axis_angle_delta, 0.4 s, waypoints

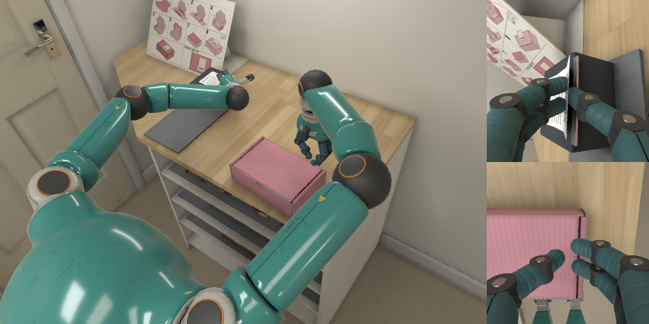R 597 -88 141, 3 1 -100, -1 -100 -1, 6, tips 0 -12 146, 12 11 146, -12 11 147. L 766 362 103, 57 73 -39, 0 -47 -88, 0, tips 0 6 146, 12 -7 147, -12 -8 146. Base. Camera -26 -443 913, 48 47 -74, 62 -78 -10

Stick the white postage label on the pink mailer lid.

right position: 0.0 0.0 0.0; gripper: 0.6; thumb: 0.0 0.0 0.0; index: 0.0 0.1 0.0; middle: 0.0 0.0 0.0
left position: 0.1 -1.6 2.6; rotation: -0.37 0.49 -0.79 0.1; thumb: 0.0 -1.3 -0.6; index: 0.0 1.1 -0.5; middle: 0.0 0.9 -0.4
base: 0.0 0.0 0.0
